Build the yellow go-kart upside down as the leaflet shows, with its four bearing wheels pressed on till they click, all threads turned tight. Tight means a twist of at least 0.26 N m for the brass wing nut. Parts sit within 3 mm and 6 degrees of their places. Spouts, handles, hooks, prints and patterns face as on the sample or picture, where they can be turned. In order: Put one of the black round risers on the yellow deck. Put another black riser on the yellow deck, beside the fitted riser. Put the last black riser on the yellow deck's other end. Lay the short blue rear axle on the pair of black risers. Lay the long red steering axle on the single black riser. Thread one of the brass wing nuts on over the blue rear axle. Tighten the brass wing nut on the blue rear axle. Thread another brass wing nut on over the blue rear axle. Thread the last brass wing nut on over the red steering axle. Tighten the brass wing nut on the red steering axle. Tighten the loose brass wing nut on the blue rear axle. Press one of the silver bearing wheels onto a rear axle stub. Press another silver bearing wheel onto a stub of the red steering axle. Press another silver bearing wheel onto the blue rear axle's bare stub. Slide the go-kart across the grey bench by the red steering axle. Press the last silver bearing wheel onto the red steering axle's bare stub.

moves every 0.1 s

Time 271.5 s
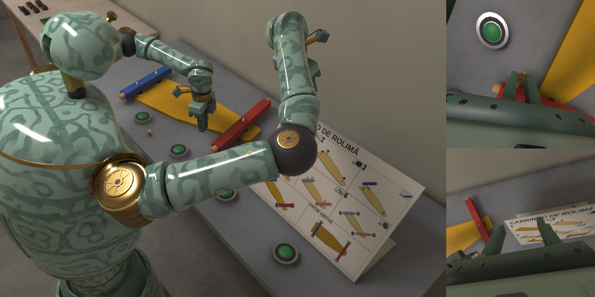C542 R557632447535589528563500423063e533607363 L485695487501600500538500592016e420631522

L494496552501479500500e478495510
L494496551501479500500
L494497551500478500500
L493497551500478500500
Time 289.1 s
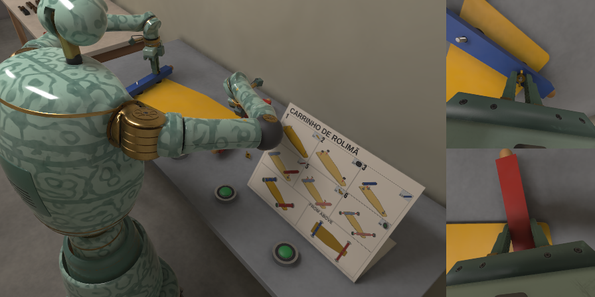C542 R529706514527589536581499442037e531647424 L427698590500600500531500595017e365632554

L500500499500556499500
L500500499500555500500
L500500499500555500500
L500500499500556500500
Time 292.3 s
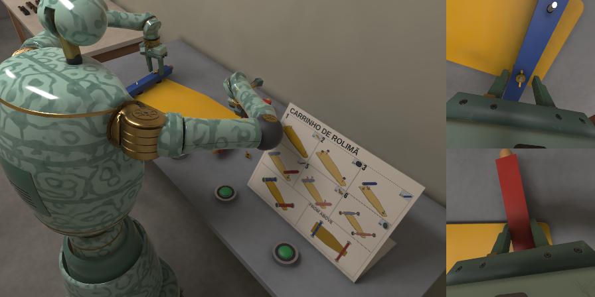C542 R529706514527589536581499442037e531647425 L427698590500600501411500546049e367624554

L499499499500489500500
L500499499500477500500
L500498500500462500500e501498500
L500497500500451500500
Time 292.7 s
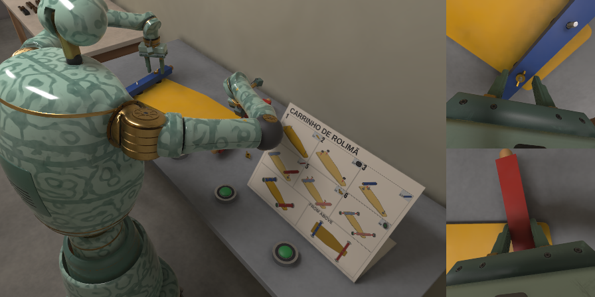C542 R529706514527589536581499442037e531647425 L427698590500600500400500505049e367624554

L500497499500446500500
L499497499500445500500
L499498500500445500500
L500499500500446500500
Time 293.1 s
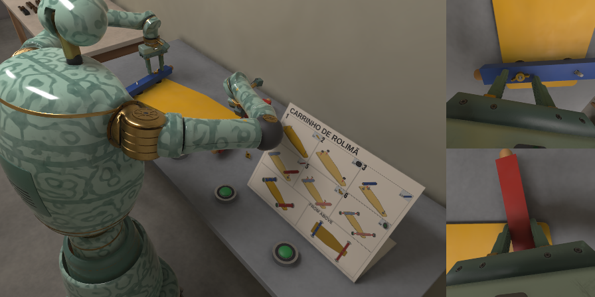C542 R529706514527589536581499442037e531647425 L427697590500600500428500431049e367624554

L500499499500446500500
L499500499500445500500
L499500500501445500500
L500499500501445501500
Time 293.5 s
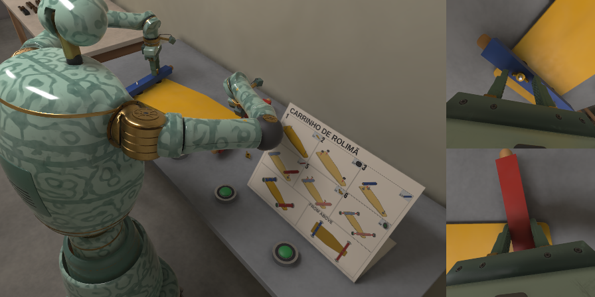C542 R529706514527589536581499442037e531647425 L427697590500600500501500400049e366626554

L500499499500445500500
L500499499500445500500
L499500500500445500500
L500500500500445500500
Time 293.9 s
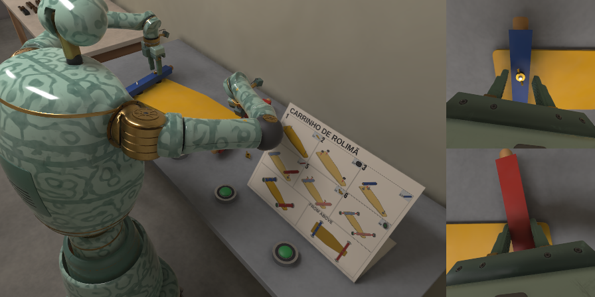C542 R529706514527589536581499442037e531647425 L427697590500600500574500433049e366627554

L499499499500445500500
L499499499500446500500
L500499499500446500500e501500500
L500500500500445501500
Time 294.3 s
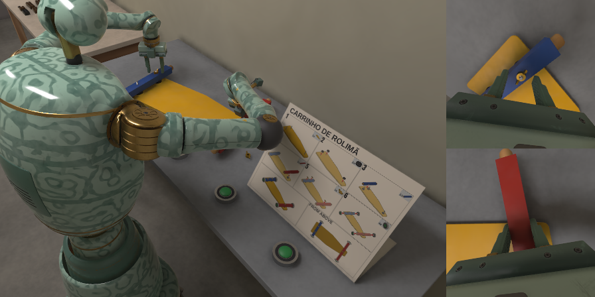C542 R529705514527589536581499442037e531647424 L427697590501600500600500508049e365628554

L500499500500445501500
L499500499500445500500
L500499499500445500500
L500499499500445500500
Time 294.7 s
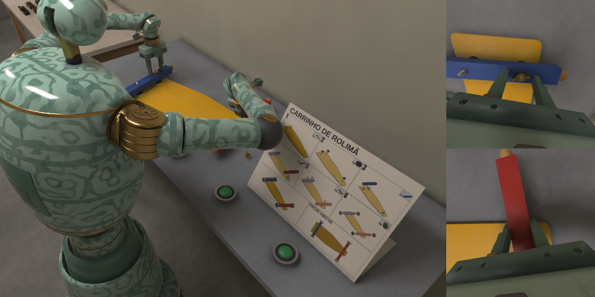C542 R529706514527589536581499442037e531647425 L427697590500600500562500579049e365630554

L500499500500445500500
L499500500500445500500
L499501499500445501500
L500501499500446501500
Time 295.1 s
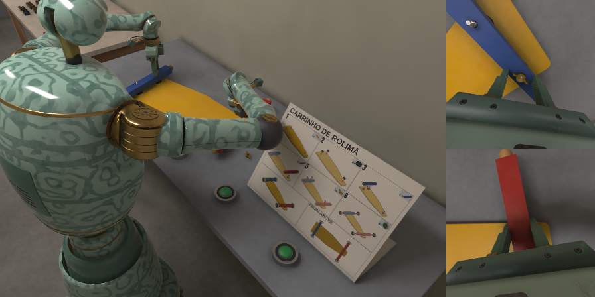C542 R529706514527589536581499442037e531647425 L427698590500600500485500599049e365632554

L500501500500446500500
L499502500500449500500
L499501499500467500500
hold
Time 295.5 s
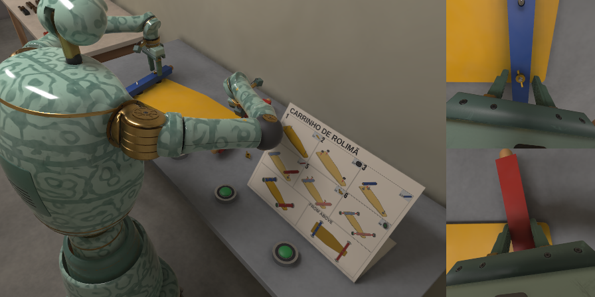C542 R529706514527589536581499442037e531647425 L427698590500600500432500573049e365634554

L500499499
hold
L500499500500500500460
L500499500500500500460
L500500500500500500460
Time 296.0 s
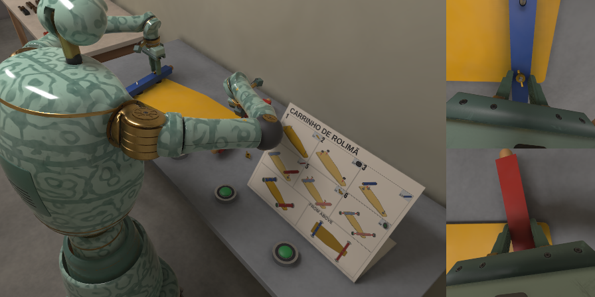C542 R529706514527589536581499442037e531647425 L427698590500600500432500573016e365634554

L500500499500500500484
L500500499500504500500
L500500499500523500500
L500500499500544500500
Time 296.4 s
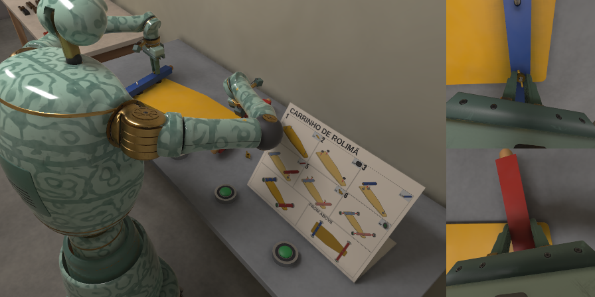C542 R529706514527589536581499442037e531647425 L427698590500600500443500582016e365634554

L500500499500554500500
L500500499500556499500
L500500499500556499500
L500500499500555500500
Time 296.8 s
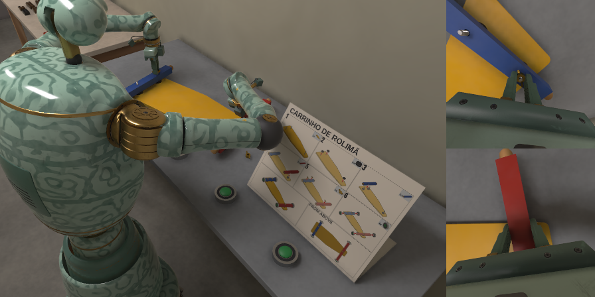C542 R529706514527589536581499442037e531647425 L427698590500600500521500598016e365632554

L500500499500555500500
L500500499500556500500
L500500499500556499500
L500500499500555499500
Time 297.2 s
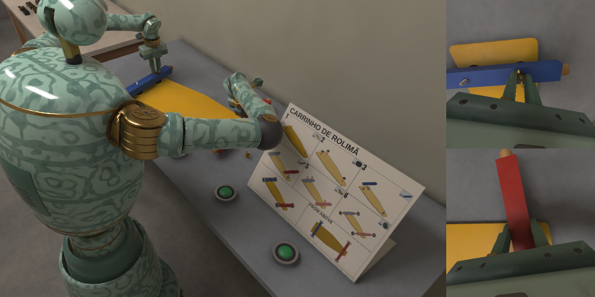C542 R529706514527589536581499442037e531647425 L427698590500600500586500551016e366630554

L500500499500555500500
L500500499500556500500
L499500499500556499500
L499500499500556499500
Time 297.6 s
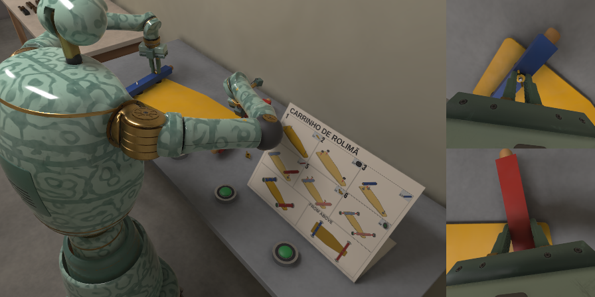C542 R529706514527589536581499442037e531647425 L427698590500600500596500471016e366629554

L500500499500555500500
L500500500500555500500
L500500500500556500500
L500500500500556500500
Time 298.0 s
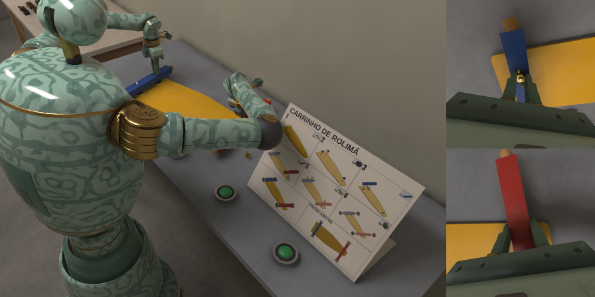C542 R529706514527589536581499442037e531647425 L427698590500600500543500410016e366627554

L499500500499556500500
L499500500499555500500
L500500500500555500500
L500500500500556500500
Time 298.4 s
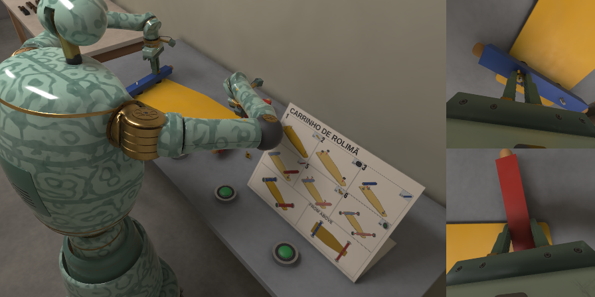C542 R529706514527589536581499442037e531647424 L427698590500600501463500407016e367626554

L500500500500556500500
L500500500500556500500
L499500500500556500500
L499500500499555500500
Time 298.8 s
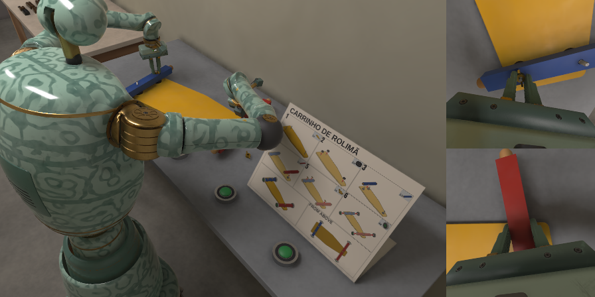C542 R529706514527589536581499442037e531647425 L427698590500600501406500466016e367625554

L500500500499555500500
L500500500500553500500
L500500500500540499500
L500500500500525499500
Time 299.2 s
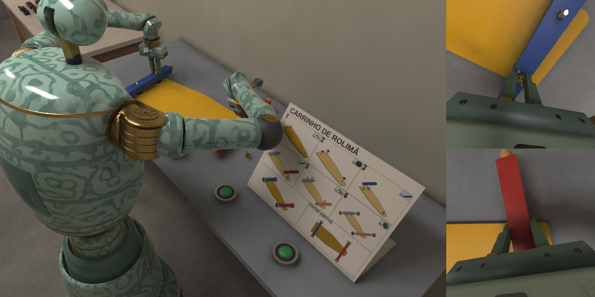C542 R529706514527589536581499442037e531647425 L427698590500600500407500537016e368624554

L500500500500512500500
hold
hold
L499500499500500500532
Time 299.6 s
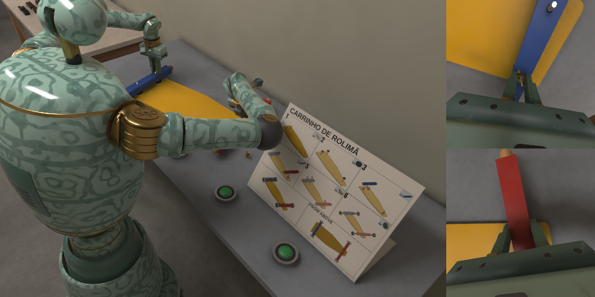C542 R529706514527589536581499442037e531647425 L427698590500600500412500547016e368624554

L499500499500498499500
L499500499500489499500e499496500
L500499500500477500500
L501497500500464500500
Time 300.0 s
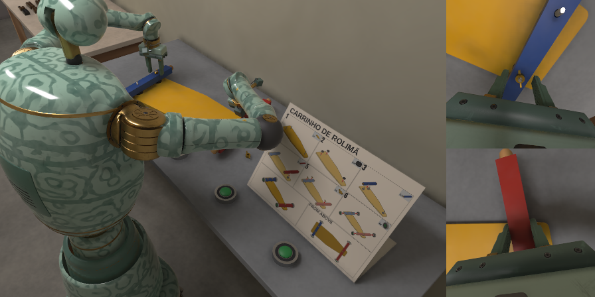C542 R529706514527589536581499442037e531647425 L427699590500600500405500531048e368623554

L500497500500453500500
L499497499500449500500
L499497499500448500500
L499498500500448500500
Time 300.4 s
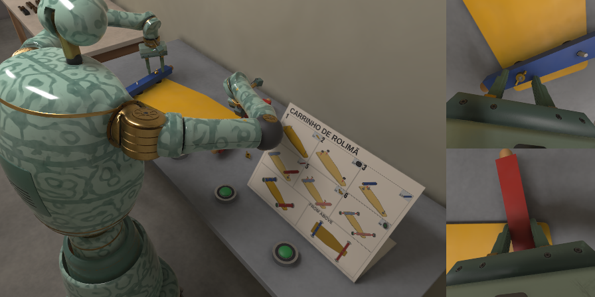C542 R529706514527589536581499442037e531647425 L427698590500600500408500460048e367624554

L500499500500448501500
L500499499500448501500
L500499499500448500500
L499500500501447500500
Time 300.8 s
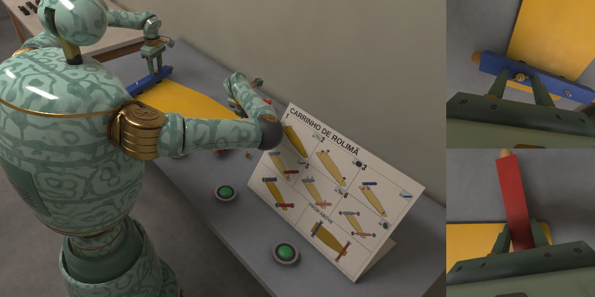C542 R529706514527589536581499442037e531647425 L428697590500600500463500407048e367625554

L499500500501447500500
L500499499500448500500
L500499499500448500500
L500500499500448500500
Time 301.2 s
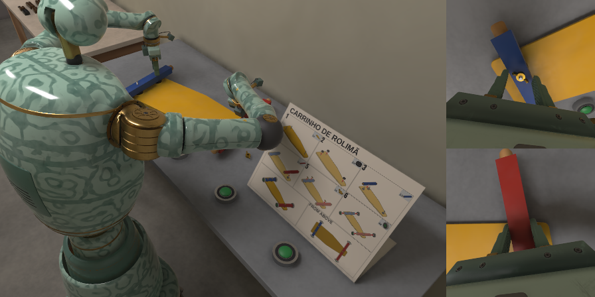C542 R529706514527589536581499442037e531647425 L427697590500600500539500408048e367626554

L500500499500448500500
L499500500500448500500
L499501500500448500500
L500501499500448500500
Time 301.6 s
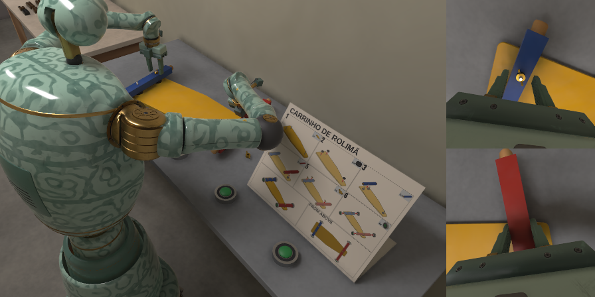C542 R529706514527589536581499442037e531647425 L427698590501600500593499462048e366628554

L500502499500451501500
L499501500500469501500
hold
hold
